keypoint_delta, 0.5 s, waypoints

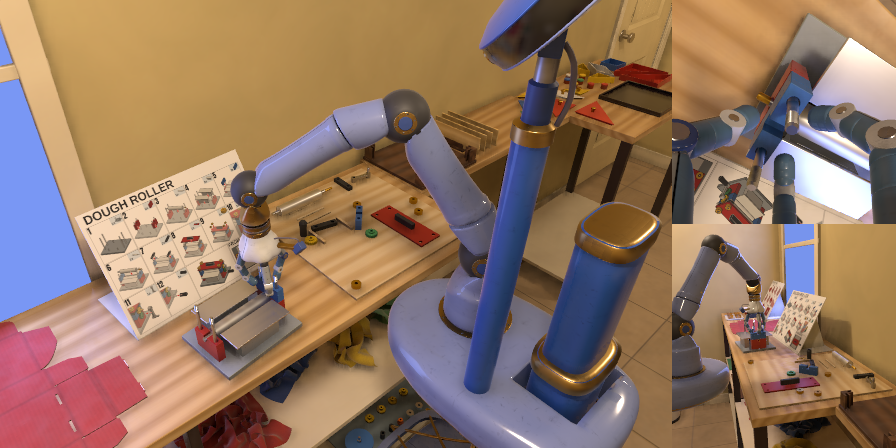R -163 805 912, 4 100 5, -69 6 -72, 42, tips 0 -29 147, 25 15 146, -25 15 146. Base. Camera 909, 0 58 82, 100 1 0

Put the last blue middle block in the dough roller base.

R500449501503500502496500496t500499500i500500500m500500500 B500500500
